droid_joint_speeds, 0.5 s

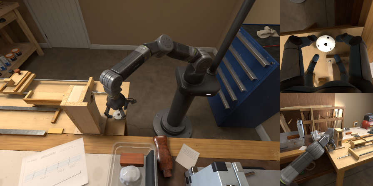R joints 80 62 62 53 129 -87 -164, 386 -519 905, 0 0 -100, 63 -78 0, 75, tips 0 -45 147, 44 0 147, 0 45 147, -44 0 147. Camera 794 -387 1560, -65 -2 -76, -3 100 1

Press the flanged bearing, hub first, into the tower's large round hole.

[0.01, 0.02, -0.01, 0.04, -0.01, 0.05, 0.05, 0.50, 0.000, 0.000, 0.000, 0.000, 0.000, 0.000, 0.000, 0.000, 0.000, 0.000, 0.000, 0.000]
